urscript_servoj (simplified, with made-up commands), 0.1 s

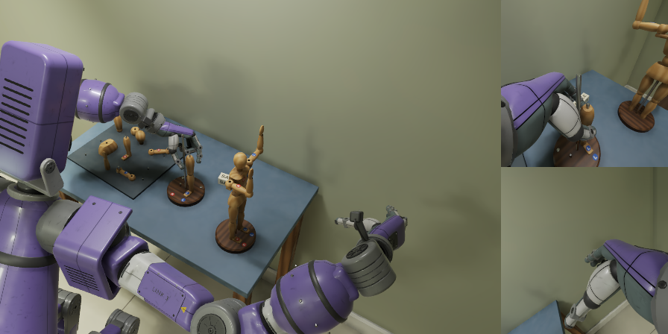R joints 130 111 -48 62 109 -80 29, 311 -695 359, 67 47 -57, 57 -82 0, 96, tips 15 -12 123, 21 106 124, 4 106 125, -13 107 122. L joints 137 14 -98 91 101 -35 47, 508 -192 147, -37 -45 -81, -77 64 0, 23, tips 15 -20 124, 15 -73 125, 6 -44 73, -10 -40 65. Torso joints 230. Base. Camera -340 -616 1094, 68 19 -71, 33 -94 6
right: servoj([2.2619, 1.9408, -0.8370, 1.0854, 1.9048, -1.3887, 0.5081])
right: rq_move(0)
right: set_thumb([0.015, -0.012, 0.123])
right: set_index([0.021, 0.106, 0.124])
right: set_middle([0.004, 0.106, 0.125])
right: set_ring([-0.013, 0.107, 0.122])
left: servoj([2.3901, 0.2526, -1.7080, 1.5888, 1.7651, -0.6056, 0.8140])
left: rq_move(194)
left: set_thumb([0.015, -0.020, 0.124])
left: set_index([0.015, -0.073, 0.125])
left: set_middle([0.006, -0.044, 0.073])
left: set_ring([-0.010, -0.040, 0.065])
set_torso([0.230])
set_base([0.000, 0.000, 0.0000])

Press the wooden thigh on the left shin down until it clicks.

right: servoj([2.2618, 1.9414, -0.8368, 1.0868, 1.9045, -1.3888, 0.5086])
left: servoj([2.3812, 0.2623, -1.6492, 1.5696, 1.8338, -0.6626, 0.7221])
left: set_ring([-0.010, -0.040, 0.066])
set_base([0.000, 0.000, -0.0001])
